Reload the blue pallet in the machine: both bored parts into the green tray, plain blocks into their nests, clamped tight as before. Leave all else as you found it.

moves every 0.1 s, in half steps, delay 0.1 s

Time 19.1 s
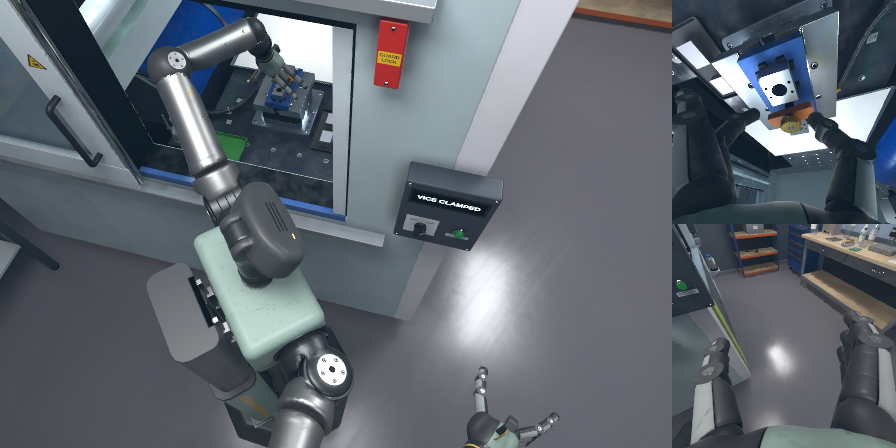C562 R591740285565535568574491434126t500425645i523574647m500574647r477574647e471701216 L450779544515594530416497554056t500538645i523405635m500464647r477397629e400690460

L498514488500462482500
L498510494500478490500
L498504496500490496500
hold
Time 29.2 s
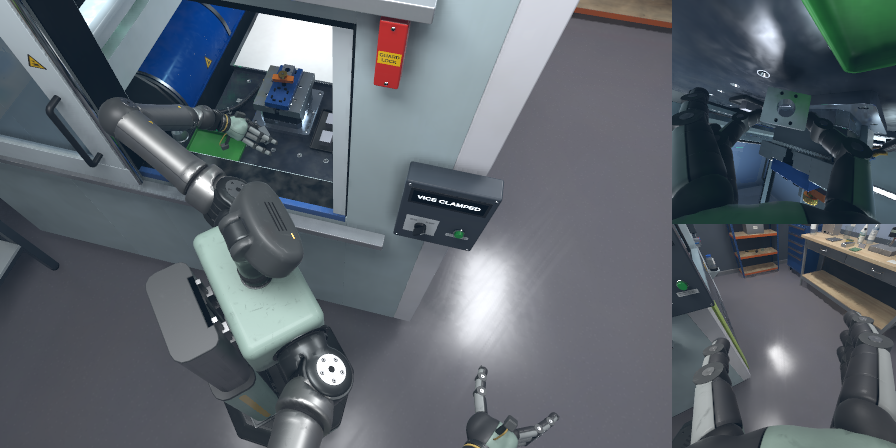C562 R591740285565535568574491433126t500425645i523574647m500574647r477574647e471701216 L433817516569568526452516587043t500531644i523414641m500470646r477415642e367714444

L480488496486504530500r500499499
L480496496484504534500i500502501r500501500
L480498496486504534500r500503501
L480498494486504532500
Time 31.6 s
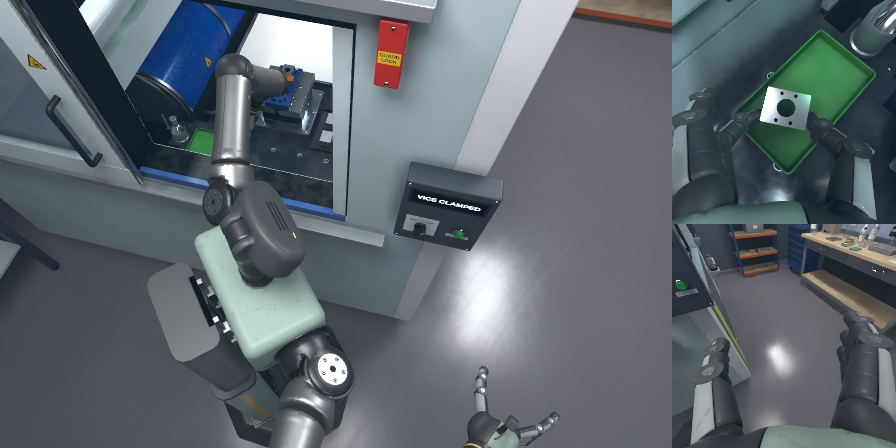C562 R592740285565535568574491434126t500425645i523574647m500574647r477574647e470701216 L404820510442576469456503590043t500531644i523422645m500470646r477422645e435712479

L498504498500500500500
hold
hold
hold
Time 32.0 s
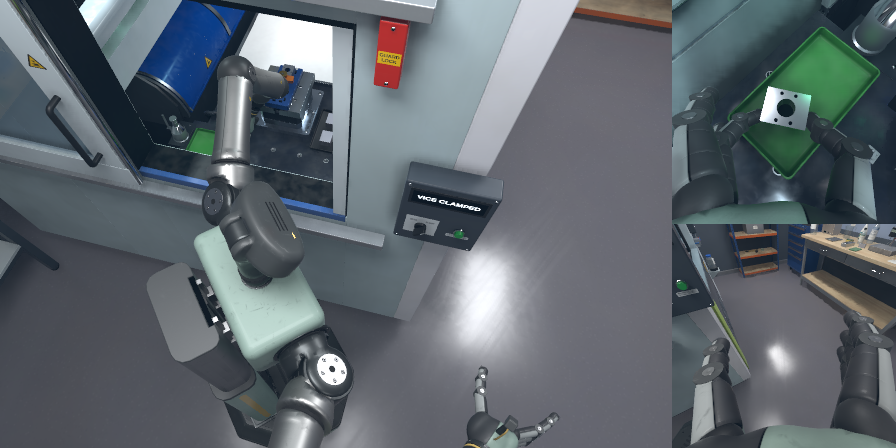C562 R591740285565535568574491434126t500425645i523574647m500574647r477574647e470701216 L404821510442576469456504590043t500531644i523422645m500470646r477422645e435713479

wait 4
L498498498
hold
hold
L498496496
L502498494498500500500
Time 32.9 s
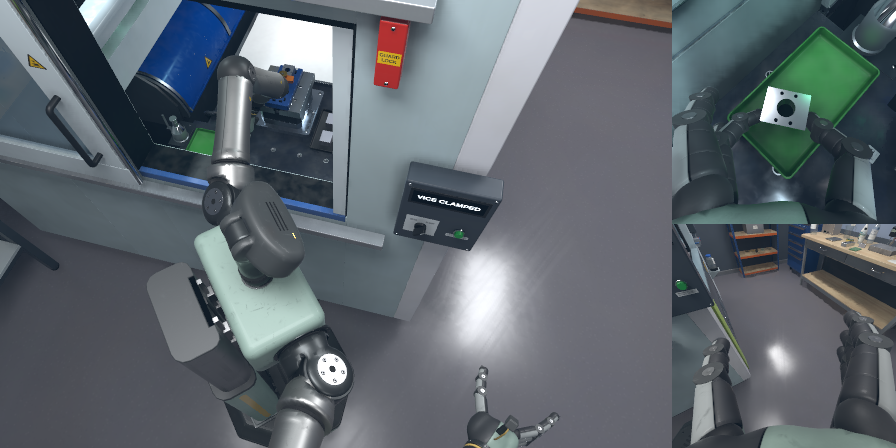C562 R591740285565535568574491434126t500425645i523574647m500574647r477574647e470701216 L404821510442576469456504590043t500531644i523422645m500470646r477422645e435713479

L508500494496502498500
L510502494496502498500
L508502494496502498500
L506504494496502498500
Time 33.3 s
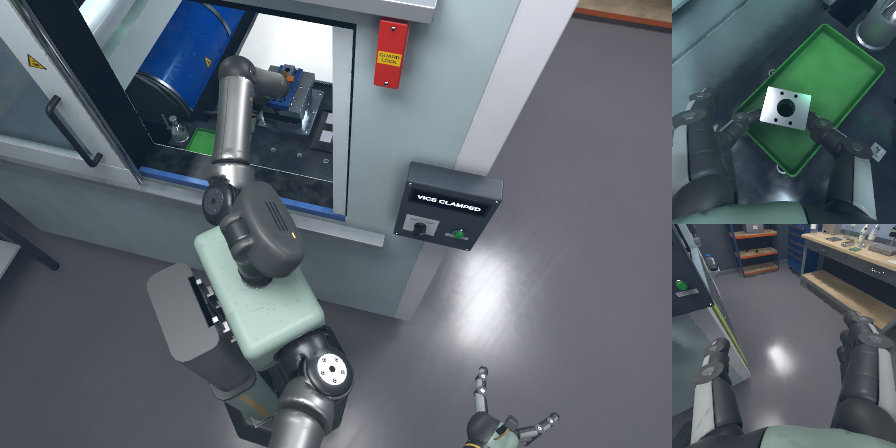C562 R591740285565535568574491434126t500425645i523574647m500574647r477574647e471701216 L406822509443575468457506590043t500531644i523422645m500470646r477422645e436713479

L504506494
L502508496500500498500
L502508498500500498500
L500508498
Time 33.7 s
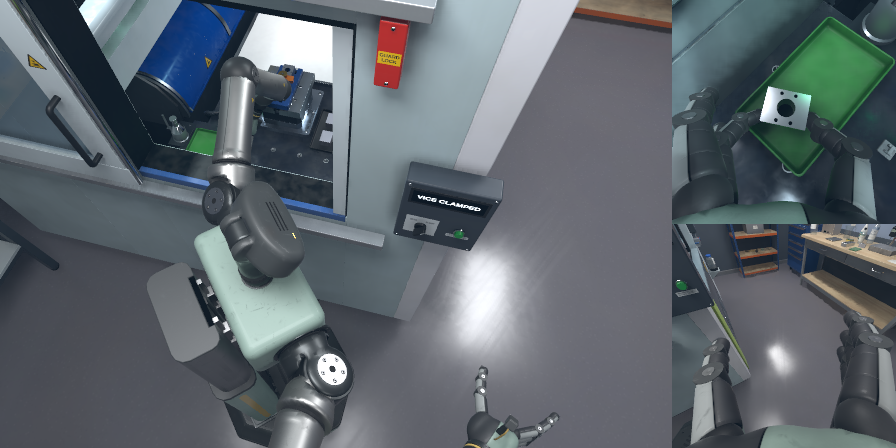C562 R591740285565535568574491434126t500425645i523574647m500574647r477574647e470701216 L407823508443576467458508590043t500531644i523422645m500470646r477422645e437714480

L500508498
L500508498
L500498498
hold
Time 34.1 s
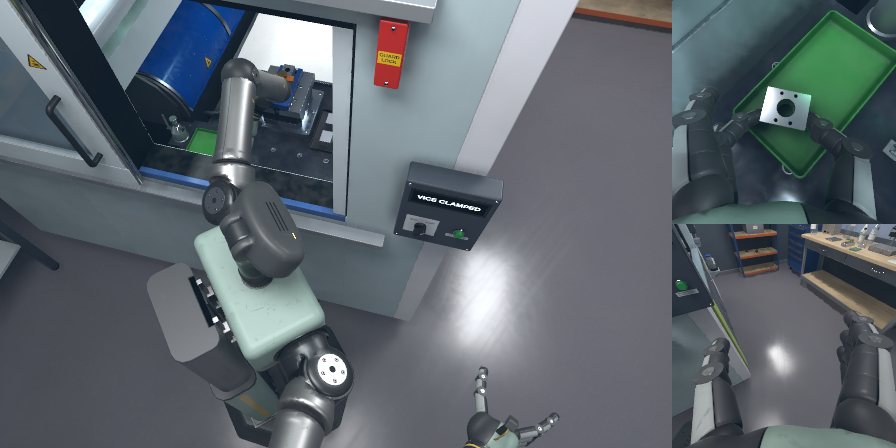C562 R591740285565535568574491434126t500425645i523574647m500574647r477574647e470701216 L407825508443575467458508590043t500531644i523422645m500470646r477422645e437716480

hold
hold
hold
hold
Lt500472491m500541482
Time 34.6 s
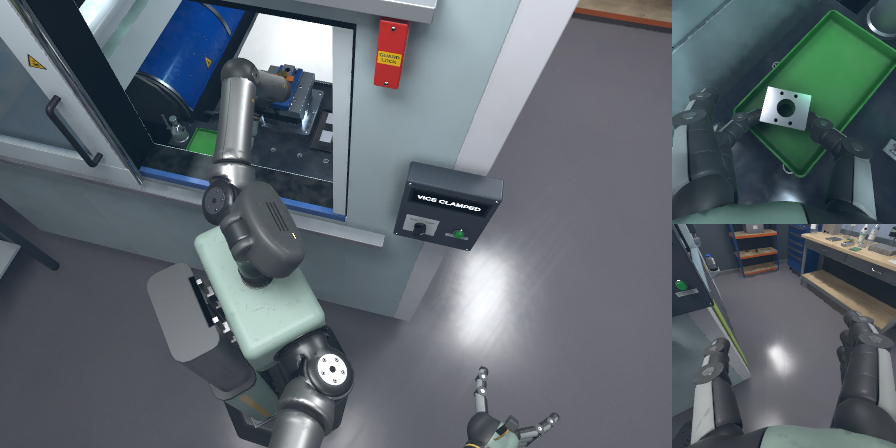C562 R591740285565535568574491434126t500425645i523574647m500574647r477574647e470701216 L407825508444576467458508590043t500531644i523422645m500470646r477422645e437715480

Lt500489498m500517496
Lt500501500m500500501
hold
Lt500501500m500500499
L498498498t500501500m500501499
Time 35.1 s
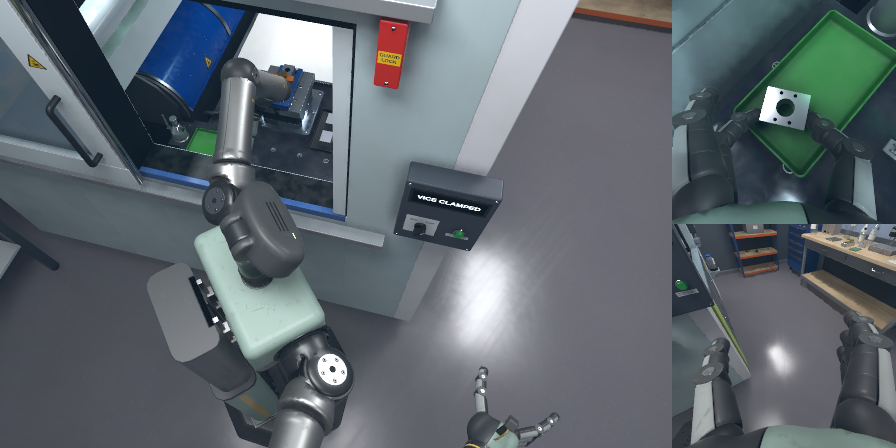C562 R591740285565535568574491434126t500425645i523574647m500574647r477574647e470701216 L407825508444576467458508590048t500533644i523422645m500468647r477422645e437715480

L498490498t500502500m500499499
L498480498t500504500m500498500
L498468500t500504500m500497500
L500458502500500498500t500502500m500498500
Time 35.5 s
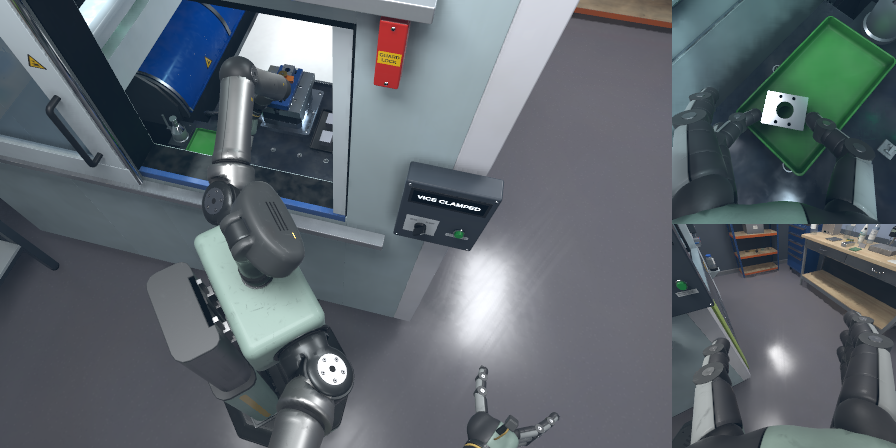C562 R591740285565535568574491434126t500425645i523574647m500574647r477574647e470701216 L407822508444576467458508590051t500535644i523422645m500466646r477422645e436714480

L508442508508492492500t500501500i500488494m500498500r500488493
L520428522518482486500i500486492r500483490
L534426540524476480500t500501501i500486492r500483490
L544428554528472476500i500487491r500487491e472450476
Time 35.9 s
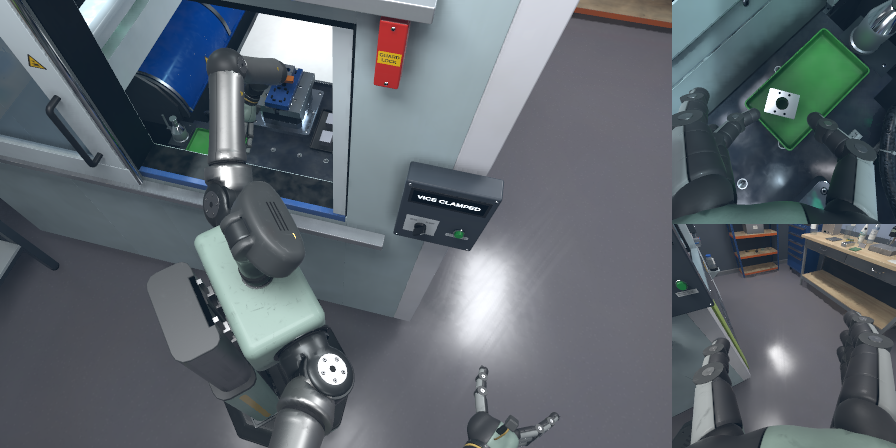C562 R591740285565535568574491434126t500425645i523574647m500574647r477574647e470701216 L412807514456585471449503586055t500537644i523410638m500464646r477408637e428702475

L548432560528470476500t500501501i500489492r500490493e478458478
L552428562530470474500i500492493r500493494e468468480
L552430560530470474500i500495496
L550432558530470474500
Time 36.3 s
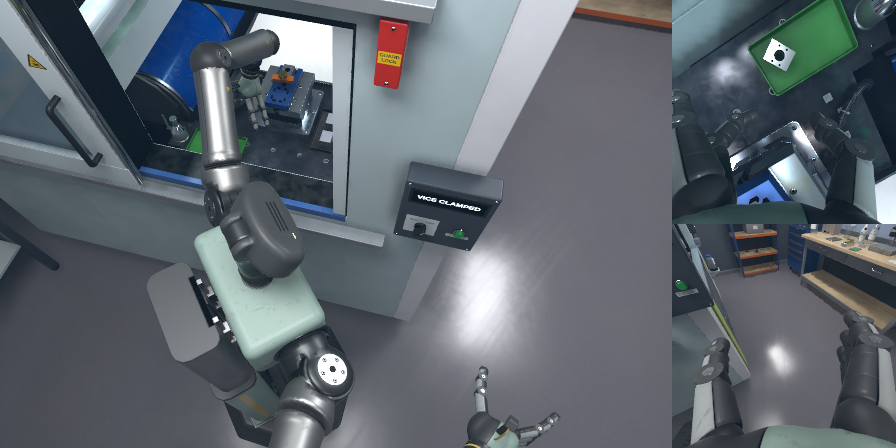C562 R592740285565535568574491434126t500425645i523574647m500574647r477574647e471701216 L422794526476595482433497574056t500538645i523400631m500464646r477399631e424695471

L550432560530470474500
L552434560530470474500r500499499
L556442564530470474500
L558454568530470474500
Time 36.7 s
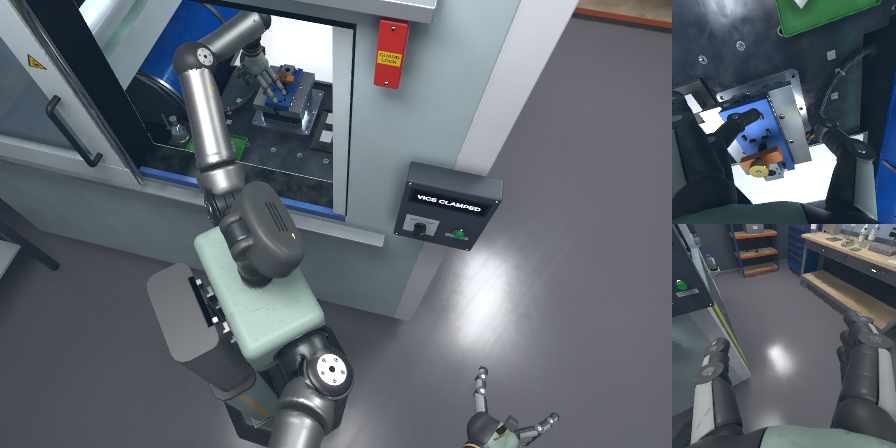C562 R591740285565535568574491434126t500425645i523574647m500574647r477574647e470701216 L436779542499600504415497553056t500538645i523397629m500464646r477398629e414693468

L564470574530470474500
L568488576530470474500
L566506574530472474500
L558518564528474478500
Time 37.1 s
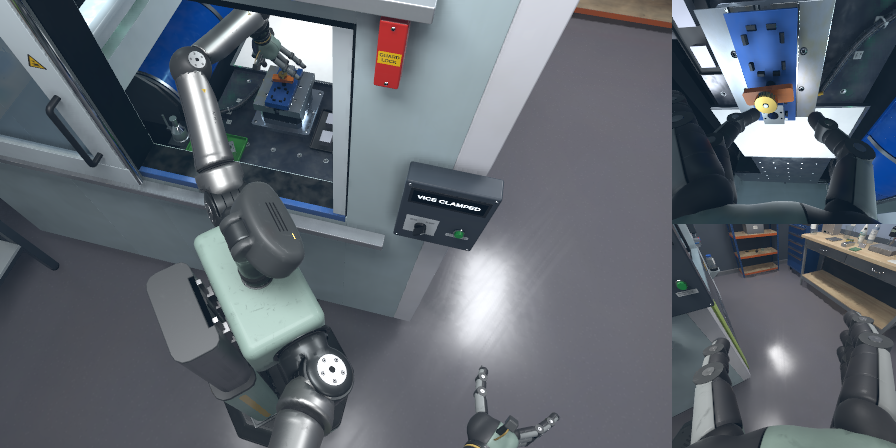C562 R591740285565535568574491434126t500425645i523574647m500574647r477574647e470701216 L449776557513596524406504534056t500538645i523397629m500464646r477397629e411697469

L540532540522482484500
L520540518514490490500
L506528504
L498512498
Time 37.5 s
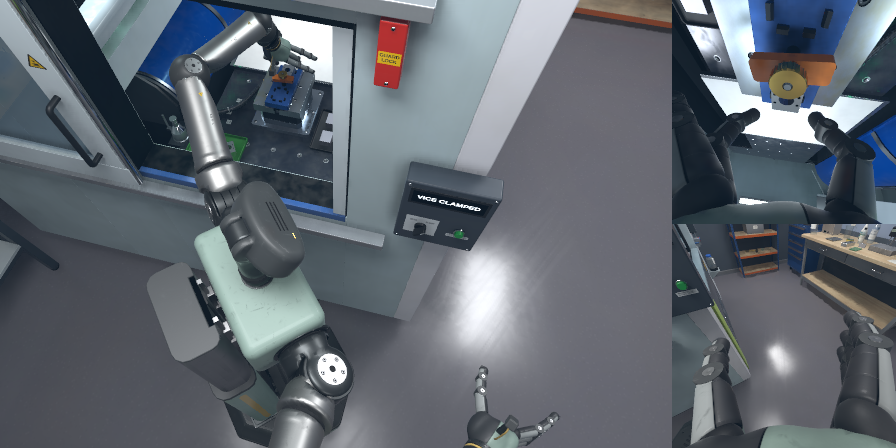C562 R591740285565535568574491434126t500425645i523574647m500574647r477574647e470701216 L456783566518590538403509524056t500538645i523397629m500464646r477397629e407707472

L498502498502500498500
hold
hold
hold
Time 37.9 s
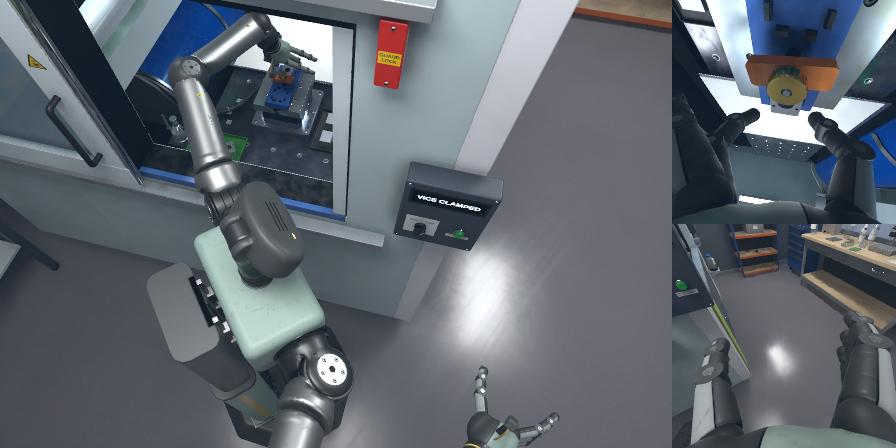C562 R591740285565535568574491434126t500425645i523574647m500574647r477574647e470701216 L456784566519590539403510524056t500538645i523397629m500464646r477397629e406707472

hold
L500508496t500497500m500503501
L502518496500502498500t500493500m500507501
L500524496t500490500m500510500
L498524498t500488500m500511500
L498518498t500489498i500501501m500515496r500502502
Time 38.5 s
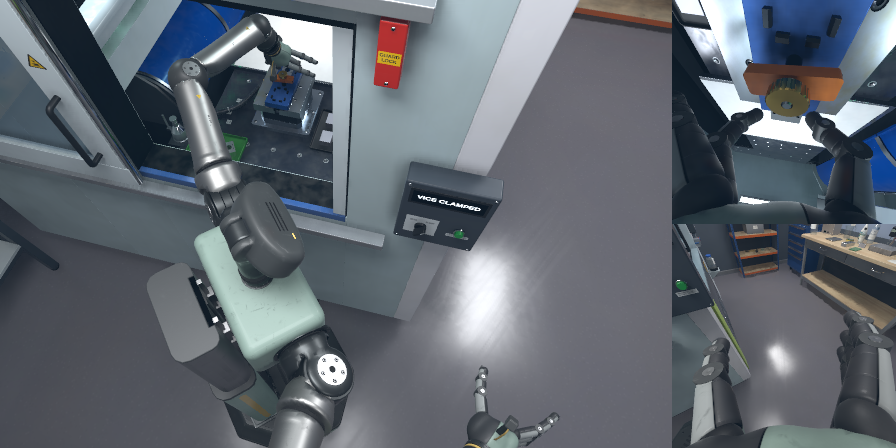C562 R591740285565535568574491434126t500425645i523574647m500574647r477574647e470701216 L456788565520590539404511524043t500532645i523397629m500471647r477397629e405710473

L500510498t500499500i500500499m500501500r500500501
L500504496t500488496i500501501m500518494r500502502
Lt500475491i500504503m500536484r500506505
Lt500463482i500505504m500550469r500507506
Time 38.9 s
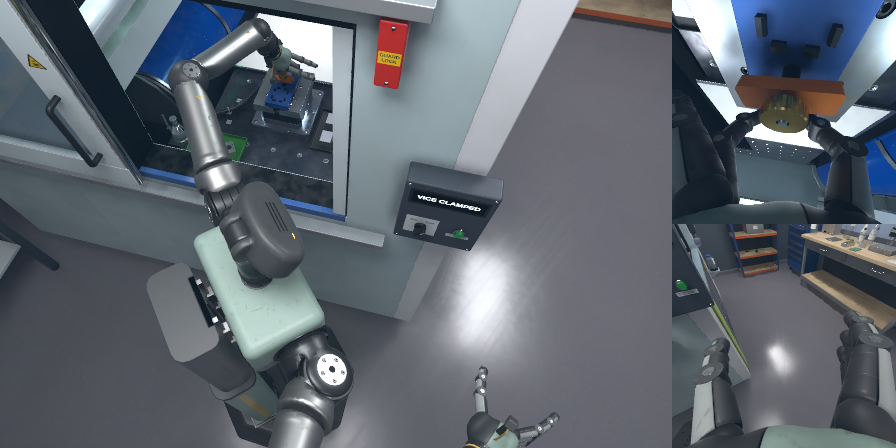C562 R591740285565535568574491434126t500425645i523574647m500574647r477574647e470701216 L456790565520590539404511524036t500529645i523399631m500475646r477398629e405711473

L500496498t500465483i500507506m500548471r500506505
L500478498t500466485i500506505m500546473r500504503
L498452498500498500500t500468486i500507505m500545475r500504503
L498420496500486500500t500469487i500506504m500544476
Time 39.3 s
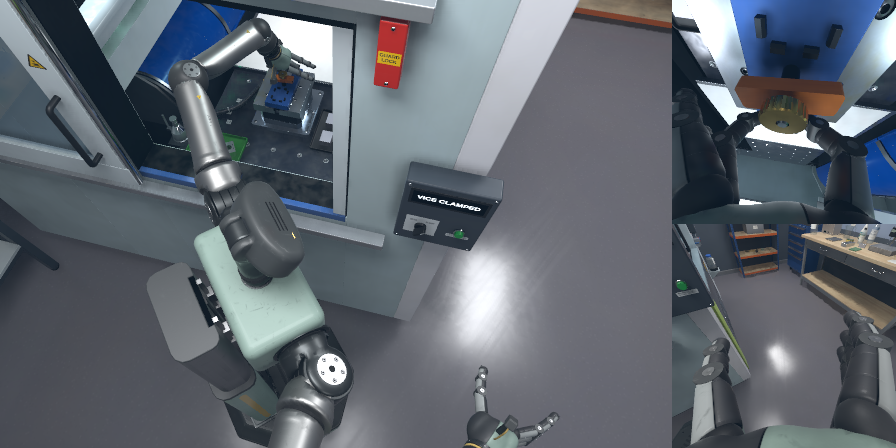C562 R591740285565535568574491434126t500425645i523574647m500574647r477574647e470701216 L456789566520590539404511524033t500527644i523405636m500476646r477407637e405711473

L490406492500472500500t500470487r500503502
L460426482500466500500i500505503m500543477
L426458474500462500500
L406486470500460500500t500471488i500505503r500501500e444498474
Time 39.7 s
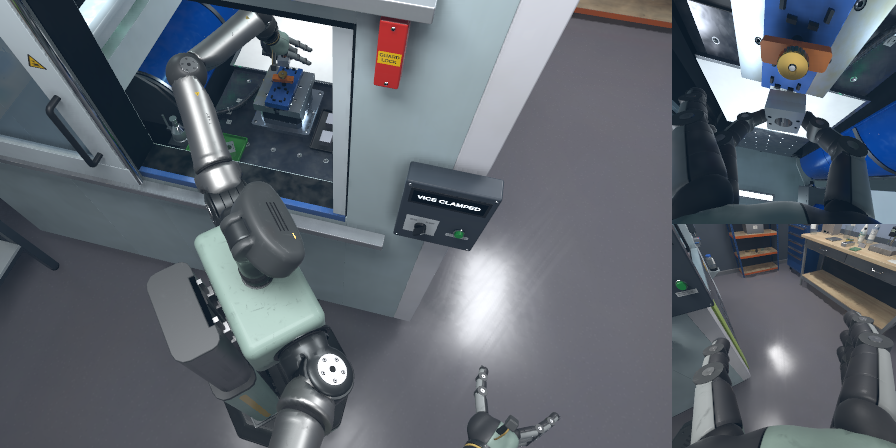C562 R592740285565535568574491433126t500425645i523574647m500574647r477574647e470701216 L453773564513590542401511508033t500527644i523411640m500476646r477411640e405703470

L404502467500460500500e446498472
L406514460498458500500i500503501m500542478r500502501e448500470
L412524454498458500500i500502501r500505503e452500470
L422536448500458502500
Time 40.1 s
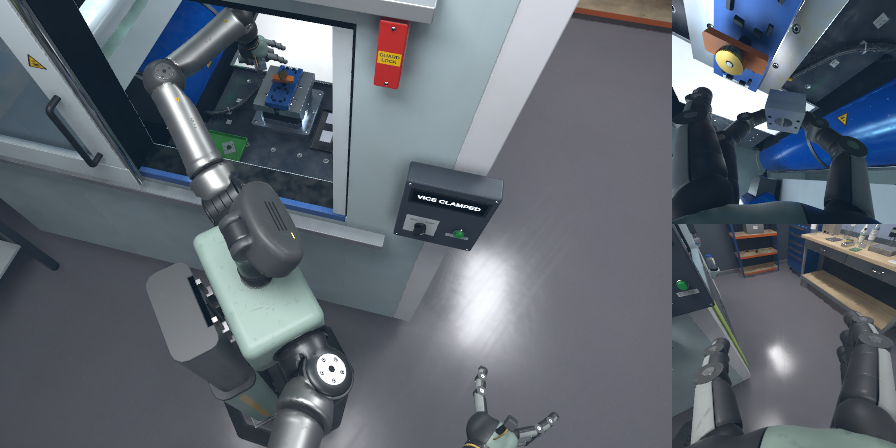C562 R591740285565535568574491434126t500425645i523574647m500574647r477574647e470701216 L432773557500590544403511477033t500527644i523416643m500476646r477412640e393703463

L430548442500458502500i500503501
L440556438498458500500
L446560438498460500500
L448560440500460502500i500503501r500501500
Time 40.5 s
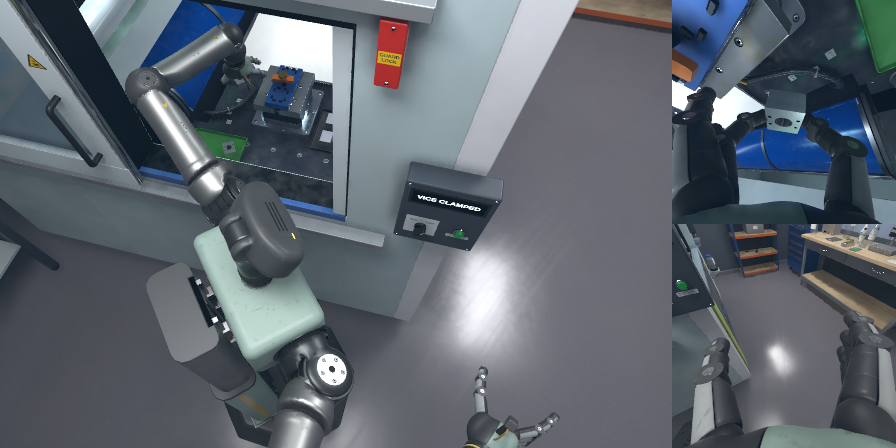C562 R591740285565535568574491434126t500425645i523574647m500574647r477574647e471701216 L416783545486590541416511447033t500527644i523420644m500476646r477417643e384703457

L450562438500458500500
L450562438498458500500
L448560438498458500500r500503501
L448560440498458500500
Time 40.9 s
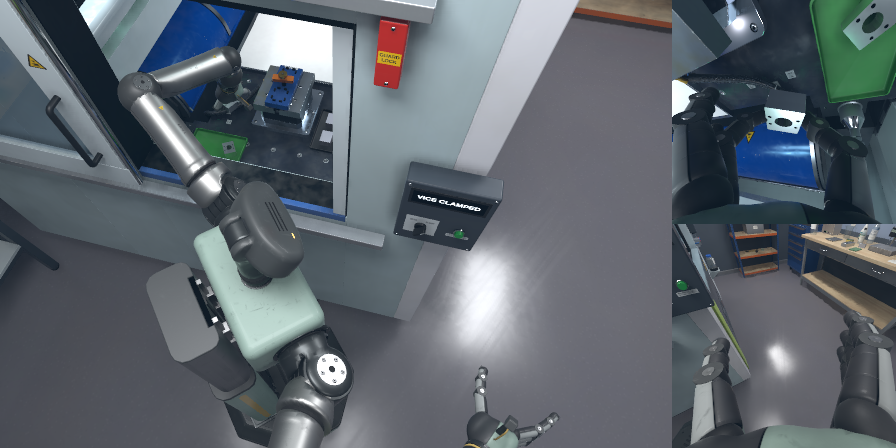C562 R591740285565535568574491434126t500425645i523574647m500574647r477574647e471701216 L403799530472590534439510422033t500527644i523422645m500476646r477418643e380704454

L446562438498458500500r500504502
L448562438500460500500
L452560444500462500500
L468552460498474500500
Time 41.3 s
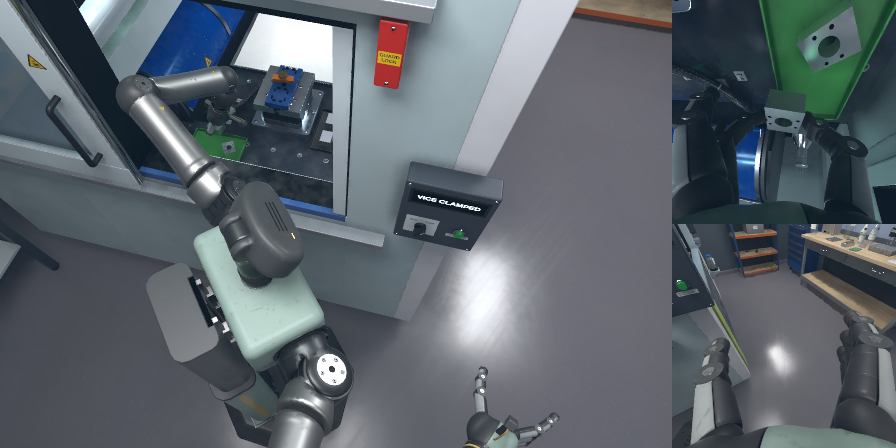C562 R591740285565535568574491434126t500425645i523574647m500574647r477574647e471701216 L392811518464590525463510408033t500527644i523422645m500476646r477422645e379706454

L482540478498486500500
L492524490500494500500
L498508496
L500500498500500500500
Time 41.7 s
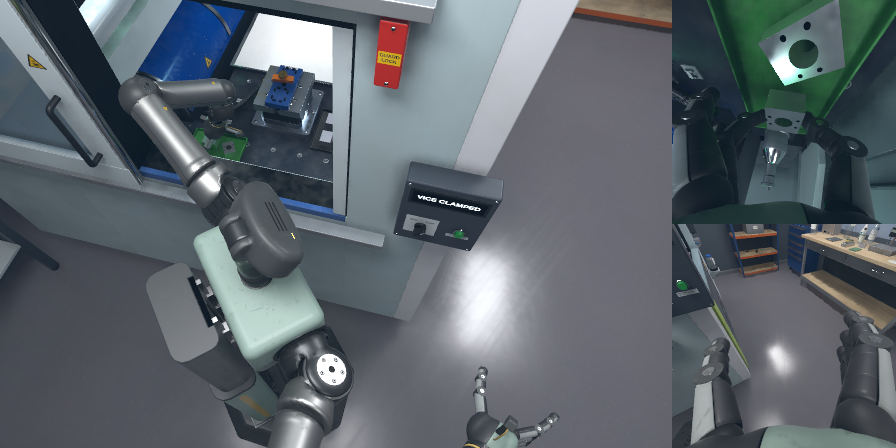C562 R591740285565535568574491434126t500425645i523574647m500574647r477574647e471701216 L387821512461590519476510404033t500527644i523422645m500476646r477422645e379708456

hold
hold
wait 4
L502498498
hold
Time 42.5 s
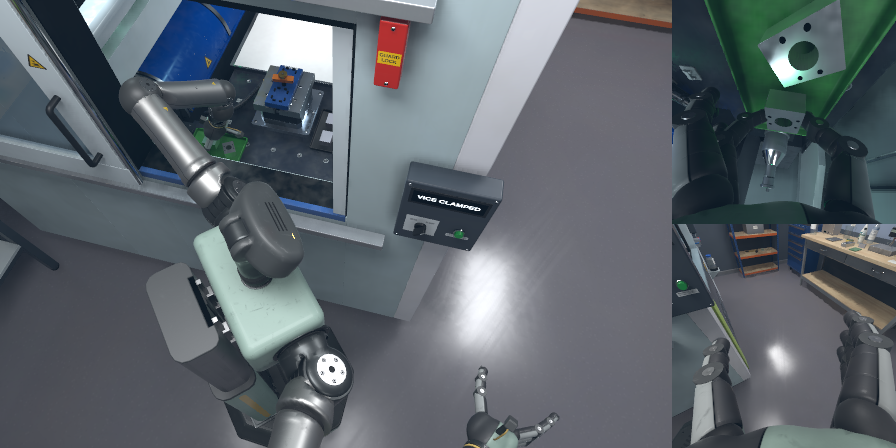C562 R591740285565535568574491434126t500425645i523574647m500574647r477574647e471701216 L387821512461590519476510403033t500527644i523422645m500476646r477422645e379708456

hold
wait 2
L498504498
L498508496
L496508496502502500500
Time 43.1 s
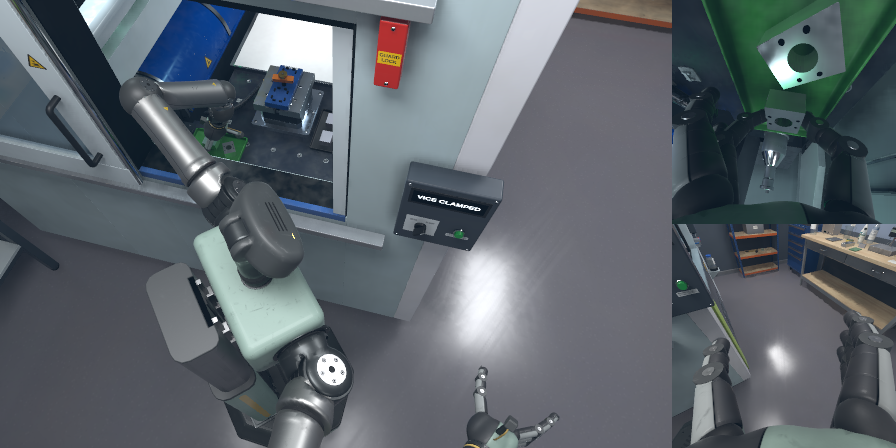C562 R591740285565535568574491434126t500425645i523574647m500574647r477574647e471701216 L387822512461590519476510403033t500527644i523422645m500476646r477422645e380709456

L498506496
L498506498
L500508498
L500508498
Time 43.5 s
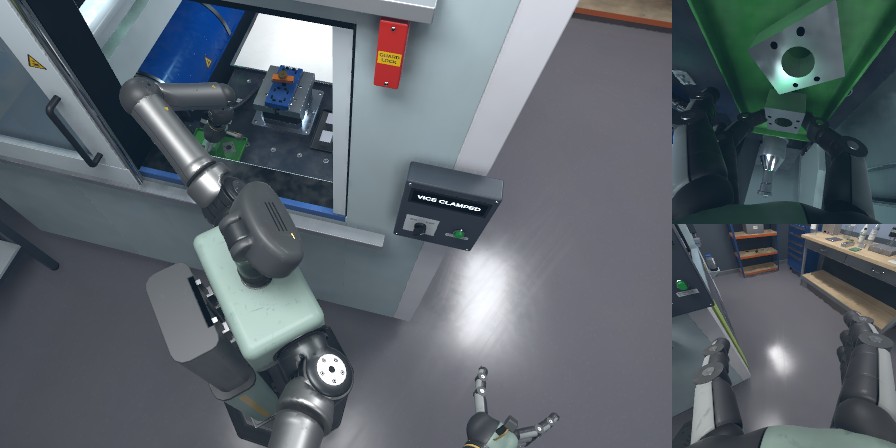C562 R591740285565535568574491434126t500425645i523574647m500574647r477574647e471701216 L387824511461590520475511404033t500527644i523422645m500476646r477422645e380709456

L500508498
L500498498
hold
hold
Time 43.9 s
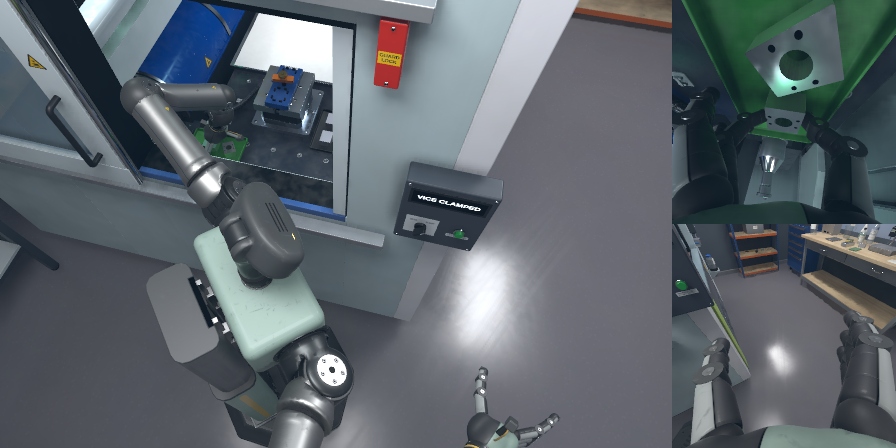C562 R591740285565535568574491434126t500425645i523574647m500574647r477574647e471701216 L387824511461590520475511404033t500527644i523422645m500476646r477422645e380709456

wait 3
Lt500479493m500532487
Lt500494499m500510498
Lt500501500m500500501
L500500500m500499500
Lt500500499
L500498500t500500499m500500499
L500490500t500503500m500498500
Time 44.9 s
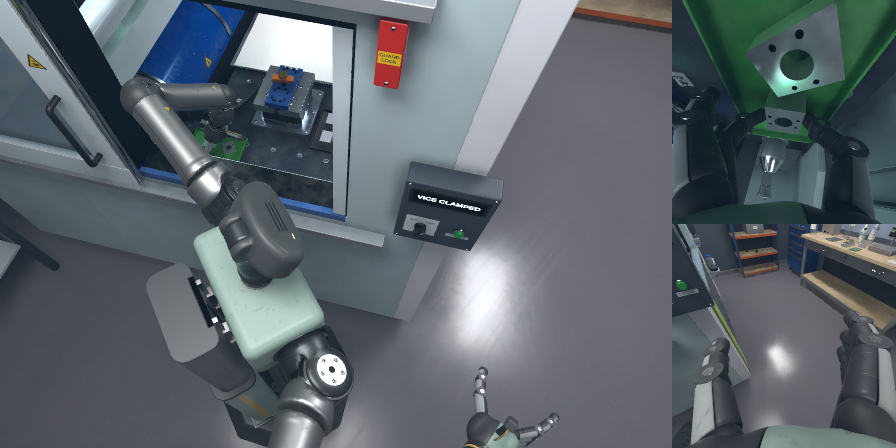C562 R591740285565535568574491434126t500425645i523574647m500574647r477574647e471701216 L387824511461590520475511404038t500529644i523422645m500473647r477422645e380709456

L500480500t500507500i500491495m500492499r500491495
L500470498t500511501i500483491m500490500r500486492
L504460498500502502500t500508500i500483491m500492500r500484491
L522450492500516500500t500504501i500487492m500496501r500484490
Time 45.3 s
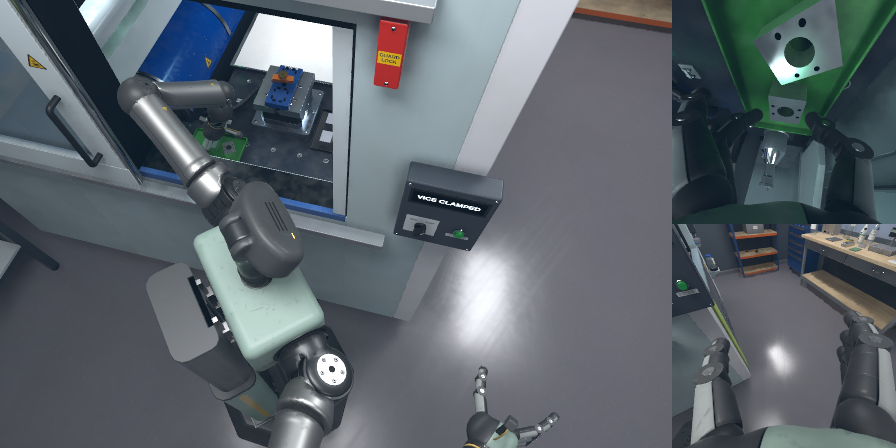C562 R591740285565535568574491434126t500425645i523574647m500574647r477574647e471701216 L387820511461590520475511404052t500536645i523411639m500466646r477413641e379707455

L546446486498530500500i500491493r500488491
L574458478498544500500
L596472473498554500500r500496496
L602480475498558498500i500497497
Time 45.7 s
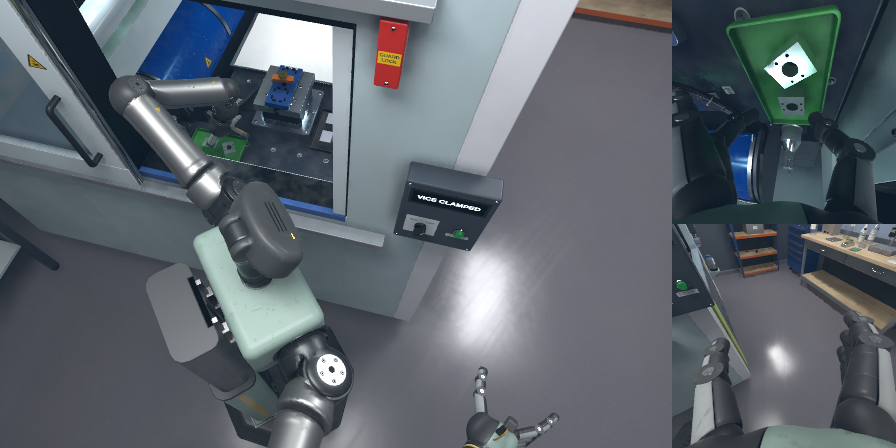C562 R591740285565535568574491433126t500425645i523574647m500574647r477574647e471701216 L399810508468590529450510414057t500538645i523400632m500464647r477401633e378702450

L606482477498560498500
L606488485498558498500i500498498
L604494493498556498500i500496496
L604500505498558498500i500496496
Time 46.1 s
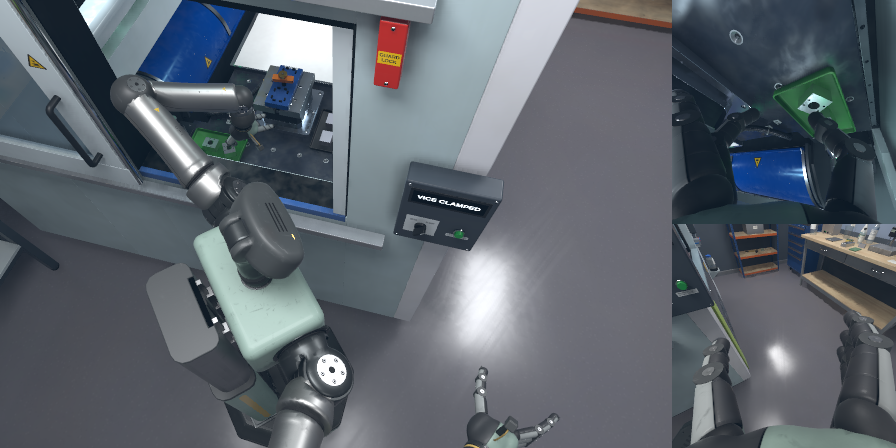C562 R591740285565535568574491433126t500425645i523574647m500574647r477574647e471701216 L423807504484591538418509444057t500538645i523401632m500464647r477402633e378702451

L604508515498558498500
L604512521498556498500
L604512523500558498500e522548538
L604512525500560498500
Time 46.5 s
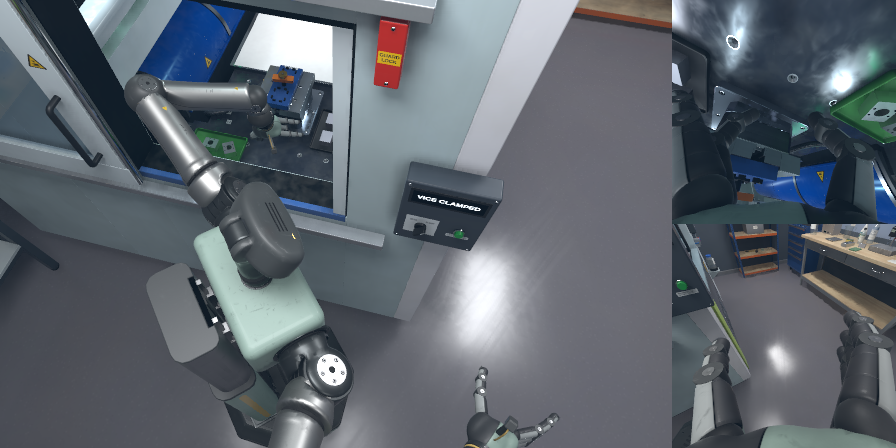C562 R591740285565535568574491434126t500425645i523574647m500574647r477574647e471701216 L450810509505592539401509490057t500538645i523400632m500464647r477402633e383711460

L602512527498556498500
L602512525498542498500
L606512525500528498500
L604512525502514500500
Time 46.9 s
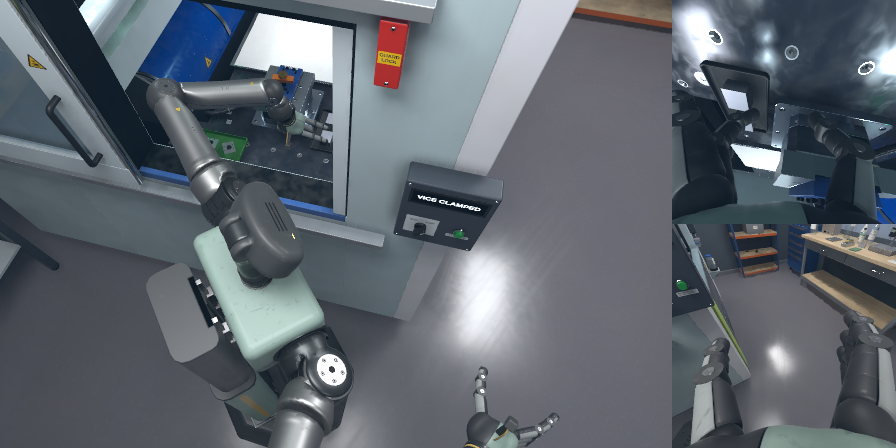C562 R591740285565535568574491434126t500425645i523574647m500574647r477574647e470701216 L473813514518592534403511523057t500538645i523400632m500464647r477402633e393726470

L598514523
L574520516
L540524508
L518516502
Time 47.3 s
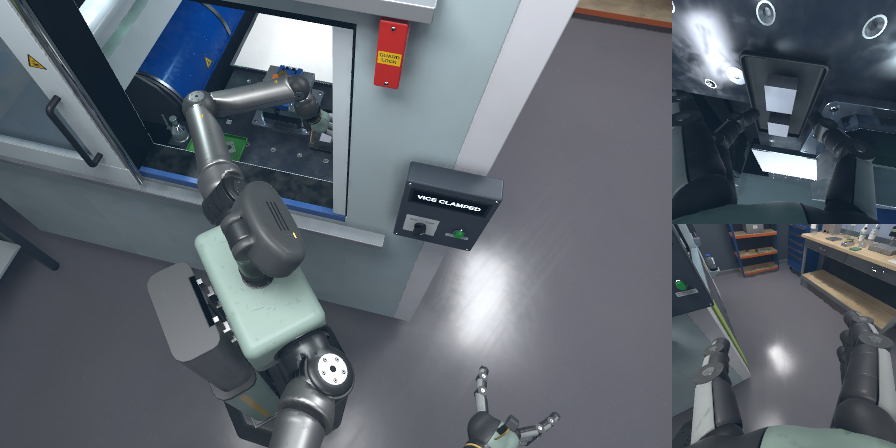C562 R592740285565535568574491434126t500425645i523574647m500574647r477574647e471701216 L489818518518592534403510524057t500538645i523400632m500464647r477402633e406743477

hold
L500500498
hold
hold
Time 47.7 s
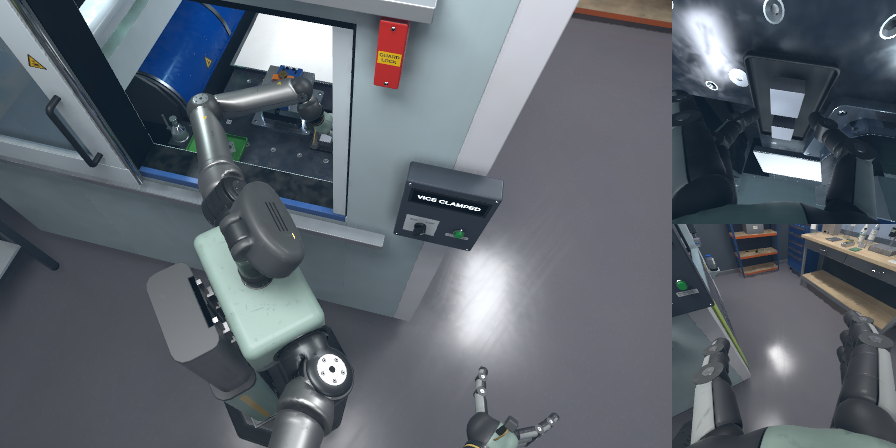C562 R591740285565535568574491434126t500425645i523574647m500574647r477574647e470701216 L490819518518592534403510524057t500538645i523400632m500464647r477402633e407744477

hold
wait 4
L498498500
hold
hold
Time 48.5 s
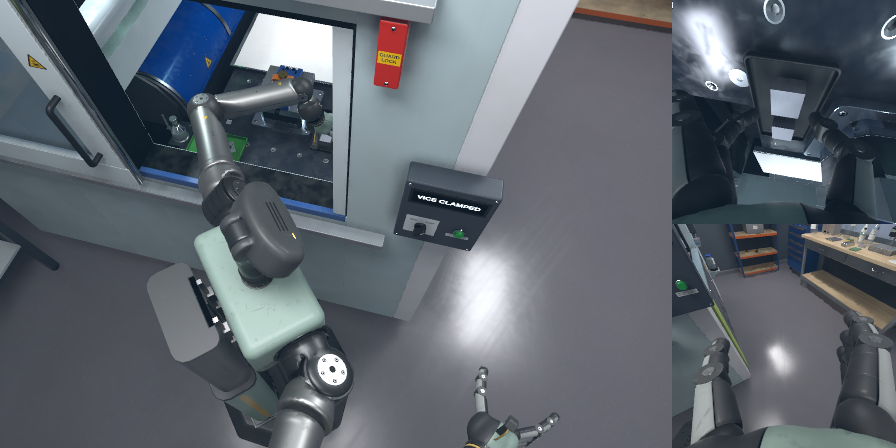C562 R592740285565535568574491434126t500425645i523574647m500574647r477574647e471701216 L490819518518592534403510524057t500538645i523400632m500464647r477402633e407744477

hold
L500508500t500496500i500497497m500504500
L500520502t500493500m500507500
L500526500t500490500m500510500
L500524500t500488500m500511500
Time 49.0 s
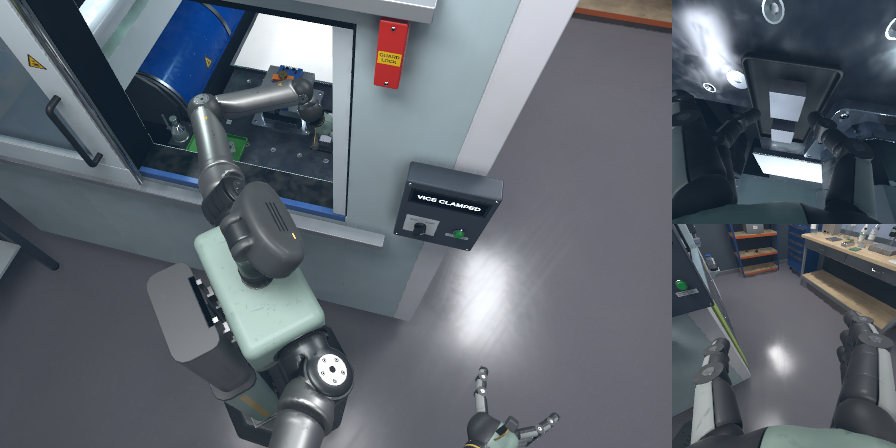C562 R592740285565535568574491434126t500425645i523574647m500574647r477574647e471701216 L490821519518592534403510524052t500536645i523401632m500466647r477402633e407745477

L498518498t500489498i500498498m500516496r500497497
L498512498t500499500i500496497m500501500r500495496
Lt500490497i500497497m500515495r500496497
Lt500479492i500500499m500531487r500499499
